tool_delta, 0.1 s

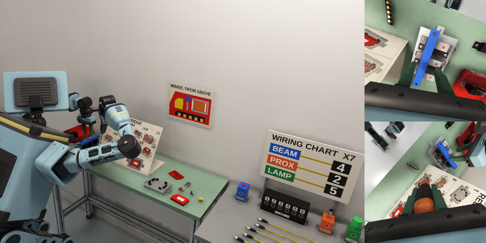R -417 724 1514, -24 91 33, -42 -41 81, 29. L -565 851 1688, 5 100 -5, -91 7 41, 44. Base. Camera 979, 3 40 92, 100 -6 0

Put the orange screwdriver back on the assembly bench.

R520556523491511495471 L500515467519513471500 B500500500
